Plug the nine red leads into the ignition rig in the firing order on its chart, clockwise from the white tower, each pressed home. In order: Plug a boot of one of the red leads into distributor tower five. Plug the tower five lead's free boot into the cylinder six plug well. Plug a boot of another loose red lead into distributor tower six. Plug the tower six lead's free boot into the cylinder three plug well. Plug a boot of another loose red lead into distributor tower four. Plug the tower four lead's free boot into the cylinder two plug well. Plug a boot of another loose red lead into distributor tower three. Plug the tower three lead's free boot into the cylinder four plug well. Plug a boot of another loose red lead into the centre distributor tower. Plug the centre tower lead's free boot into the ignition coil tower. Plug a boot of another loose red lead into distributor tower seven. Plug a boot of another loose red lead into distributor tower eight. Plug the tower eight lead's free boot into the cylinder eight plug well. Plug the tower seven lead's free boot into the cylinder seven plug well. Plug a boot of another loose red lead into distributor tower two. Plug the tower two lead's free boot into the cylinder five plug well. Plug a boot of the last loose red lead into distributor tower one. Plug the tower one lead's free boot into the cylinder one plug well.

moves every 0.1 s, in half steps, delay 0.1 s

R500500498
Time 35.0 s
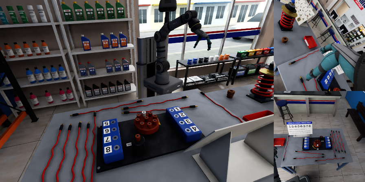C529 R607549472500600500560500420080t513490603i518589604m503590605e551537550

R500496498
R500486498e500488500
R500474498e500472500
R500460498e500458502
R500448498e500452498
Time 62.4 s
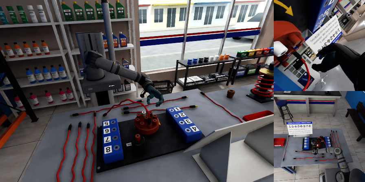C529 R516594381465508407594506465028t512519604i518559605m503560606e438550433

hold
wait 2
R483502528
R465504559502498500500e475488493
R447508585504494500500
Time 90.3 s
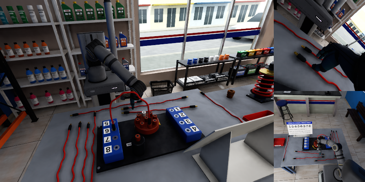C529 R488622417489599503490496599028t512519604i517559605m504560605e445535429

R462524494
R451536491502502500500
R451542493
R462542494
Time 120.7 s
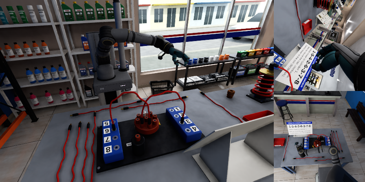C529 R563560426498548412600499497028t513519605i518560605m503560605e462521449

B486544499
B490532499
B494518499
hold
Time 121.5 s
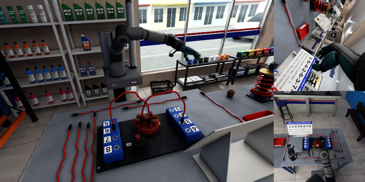C529 R580560437498548412600499497028t513519605i518560605m503560605e480521460

hold
hold
R500498500
R504500502496496500500
R513500507490490501500e509492513
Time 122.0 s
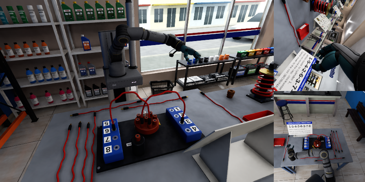C529 R581560437498548412600499497028t513519605i518560605m503560605e480521460

R526500517483484504500e516484524
R540496524475476505500e522478537
R547490531467470506500e525472545
R552482536461464508500e524468555
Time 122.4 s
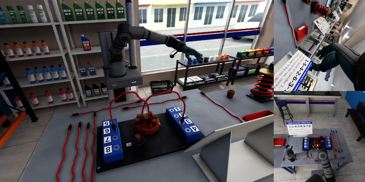C529 R586560440505539408600502506028t513519605i518560605m503560605e483519464

R554472542457458511500e521462565
R552460544452454513500e514460574
R545442545448454514500e505456581
R535424544446454516500e495456584
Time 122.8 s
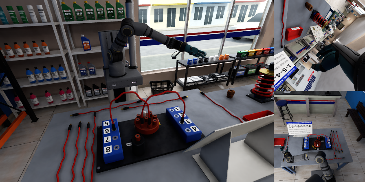C529 R597555447527514405595513529028t513519605i518560605m503560605e487512475

R524406541448458516500e481456582
R506392535450462519500e467460579
R489380525452470517500e456462572
R470374513456476517500e445466562
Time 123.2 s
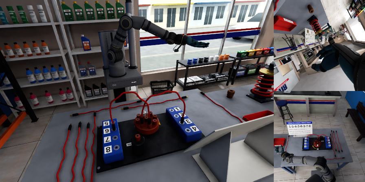C529 R603538456553487416581536546028t513519605i518560605m503560605e484504491

R454372501464482516500e438470552
R439378487470488515500e431476539
R428388476476494514500e431482527
R423404465483500512500
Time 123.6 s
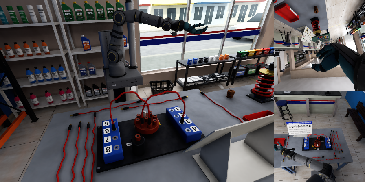C529 R596514458566473429570556544028t513519605i518560605m503560605e473499501

R422422461491502511500
R428440460495502510500
R439458465497502508500e458496495
R455472471499502506500
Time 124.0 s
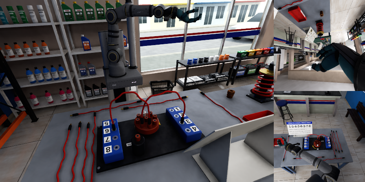C529 R582499452568473432566565539028t513519605i518560605m503560605e461497503

R470484479
hold
hold
hold
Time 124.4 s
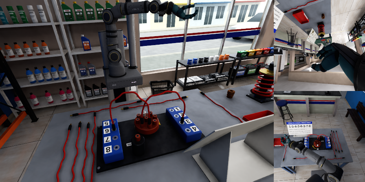C529 R576495448568474431564567538028t513519605i518560605m503560605e457496502

R498500498
hold
R496498498
R491496493
R479490486500502502500
R460484476501502506500
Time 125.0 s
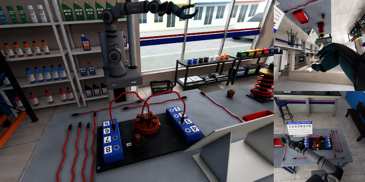C529 R576495448568474431564567538028t513519605i518560605m503560605e456496502

R440480461503504508500e463502486
R419484445507506511500e450506474
R403496427513506513500e443510466
R387516409520508518500e438516457
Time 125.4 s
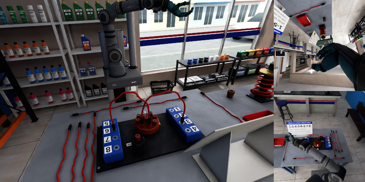C529 R566492442567478429562569538028t513519605i518560605m503560605e450497500

R377546394528508523500e438522445
R372586383537508528500e439530431
R374634382546506535500e447540418
R379682392554504544500e456550407
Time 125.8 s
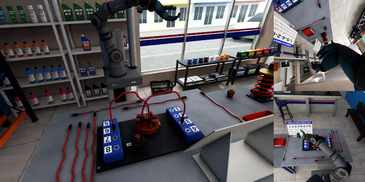C529 R544500423565499424554570546028t513519605i518560605m503560605e438501490

R389724411561500553500e471560398
R400758441566496559500e487566394
R408776474571490566500e506574394
R412778511571486572500e523576400
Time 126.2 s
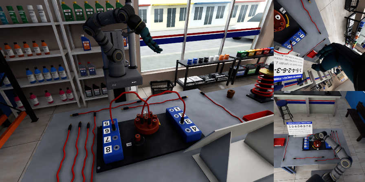C529 R523541406558546433533562571028t513519605i518560605m503560605e432512472

R413764543568480574500e536578411
R412736565562476575500e543576422
R413700575554474572500e547572435
R418660573547476565500e548564447
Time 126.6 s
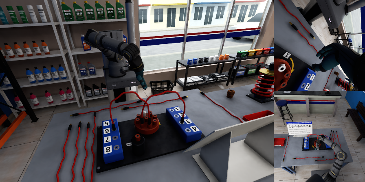C529 R506592413532590469500533595028t513519605i518560605m503560605e436526454

R424622566538478556500
R438586554529480545500
R453554539518484534500
R474528521510492519500
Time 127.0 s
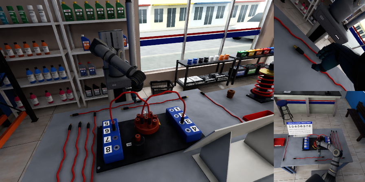C529 R490618427498600497478502598028t513519605i518560605m503560605e444537446

R489510509505498509500
R496502502502500502500
hold
hold
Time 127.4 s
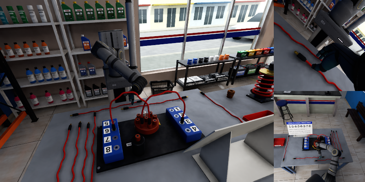C529 R487622430489599502475496597028t513519605i518560605m503560605e446540445

hold
hold
hold
R502498500
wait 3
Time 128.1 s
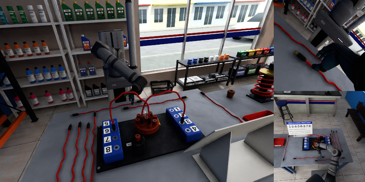C529 R487622430489599502475496597028t513519605i518560605m503560605e446540445

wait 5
R481512494
R461524490
R449536486e470524499
R451542489e468532497
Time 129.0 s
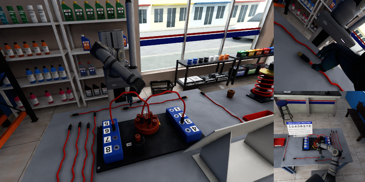C529 R482625428489599502475496597028t513519605i518560605m503560605e444540445

R463542492
R476536495
R490524497
R496510498
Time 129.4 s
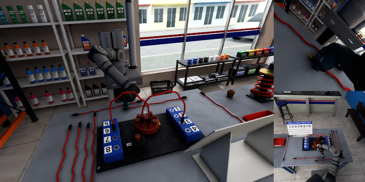C529 R476632427489599502475496597028t513519604i518560605m503560605e440546444

hold
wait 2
R500502500
R500500500t501502500i500498500m500497500
Rt501504500i500496500m500495500
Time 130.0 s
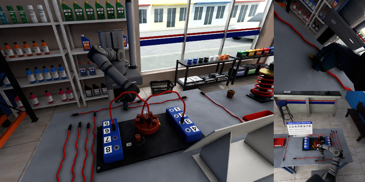C529 R476632427489599501475496597027t512520604i518560605m503560605e440546444

Rm500495500
Rt500504500i500496500m500495500
Rt500504500i500496500m500495500
Rt500504500i500496500m500495500
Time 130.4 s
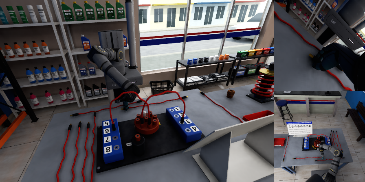C529 R476632427489599501475496597018t512523604i518555605m503554605e440546444

Rt500504500i500496500m500495500
Rt500502500i500496500m500498500
Rt500499500i500496500m500500499
Rt501509498i499496499m500497499
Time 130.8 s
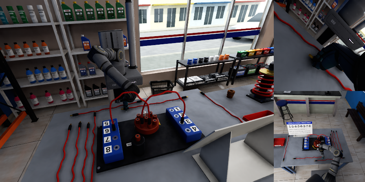C529 R476632427489599501475496597013t513525605i518551605m503551606e440546444

Rt502518494i499491496m501494497
Rt503525490i499487494m501491497
hold
Ri499486494m500491496
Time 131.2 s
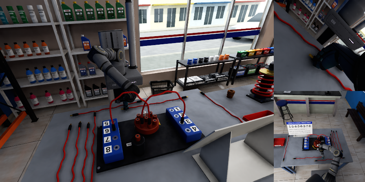C529 R476632427489599501475496597010t513527604i518550605m504550605e440546444

hold
hold
R500476500490500497500
R502454502481500492500
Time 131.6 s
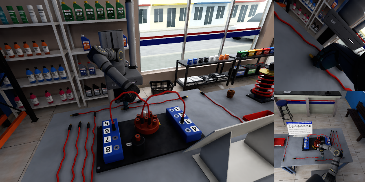C529 R476632427489599501475496597010t513527604i517550605m503550605e440546444

R506434505471500487500
R510430505466500482500
R514430504464502478500
R516434502464502476500
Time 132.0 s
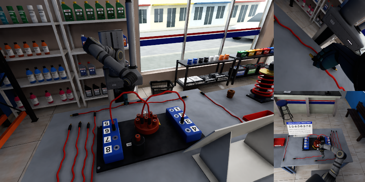C529 R478620427498598482475517595010t513528604i517550605m503550605e434535450

R518440502465502474500e465438565
R520444502465502474500e466444569
R520446502465502472500e466452569
R520448500467504472500
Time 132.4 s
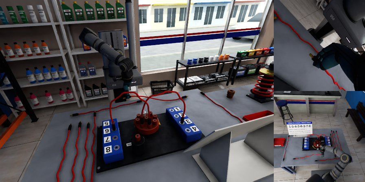C529 R482609427513590459482542589010t513528604i517550605m503550605e427523462

R520448498467506470500t501522491
R522446498467506470500
R524444499469506470500
R526442497469508468500
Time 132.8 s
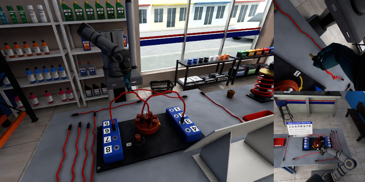C529 R486598426527576440494563577010t512528604i517550605m503550605e420516475

R527438495471508467500
R529434493471508467500
R529430489473510467500
R534428486474510465500
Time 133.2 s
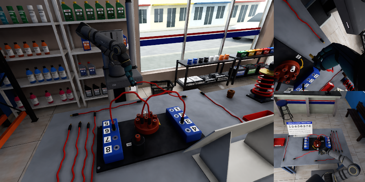C529 R492586425537556426512576564010t512528604i517550605m503551605e414516486

R536424482476510463500
R538418480478512461500
R538412482480512460500
R540408488482512460500
